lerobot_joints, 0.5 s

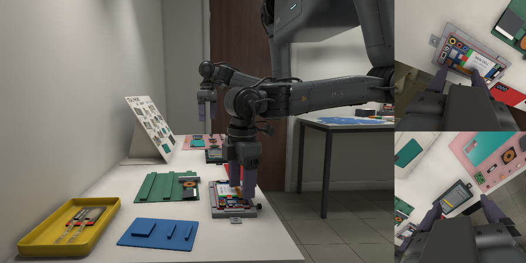R joints -15 7 -6 127 13 -112 25, 329 -250 163, 0 0 -100, -50 -87 1, 94. L joints -27 -2 -1 116 15 -90 4, 273 244 41, 0 -4 -100, 32 -95 4, 58. Torso joints 559. Base. Camera 377 775 273, 0 -99 -17, -100 0 -3
{"right_j1.pos": -14.5, "right_j2.pos": 7.0, "right_j3.pos": -5.6, "right_j4.pos": 126.7, "right_j5.pos": 13.4, "right_j6.pos": -112.2, "right_j7.pos": 24.8, "right_grip.pos": 100, "left_j1.pos": -26.8, "left_j2.pos": -2.1, "left_j3.pos": -1.1, "left_j4.pos": 116.3, "left_j5.pos": 14.8, "left_j6.pos": -89.5, "left_j7.pos": 4.1, "left_grip.pos": 62, "t1.pos": 558.9, "forward.pos": 0.0, "left.pos": 0.0, "turn_left.pos": 0.0}

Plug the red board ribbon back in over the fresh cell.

{"right_j1.pos": -14.5, "right_j2.pos": 7.0, "right_j3.pos": -5.6, "right_j4.pos": 126.7, "right_j5.pos": 13.4, "right_j6.pos": -112.2, "right_j7.pos": 24.8, "right_grip.pos": 100, "left_j1.pos": -27.4, "left_j2.pos": -4.5, "left_j3.pos": 2.3, "left_j4.pos": 115.7, "left_j5.pos": 6.1, "left_j6.pos": -88.0, "left_j7.pos": -10.4, "left_grip.pos": 62, "t1.pos": 558.9, "forward.pos": 0.0, "left.pos": 0.0, "turn_left.pos": 0.0}
